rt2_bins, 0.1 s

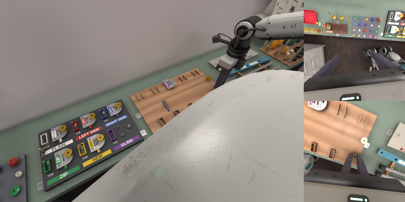R 267 -588 27, 0 0 -100, 0 -100 0, 19. L 357 421 304, 0 0 -100, 0 -100 0, 128. Base. Head -42 52. Camera 126 -50 511, 46 -41 -79, -67 -74 0

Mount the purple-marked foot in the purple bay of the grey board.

0 128 128 128 128 128 128 228 128 128 128 128 128 128 0 128 128 128 128 128
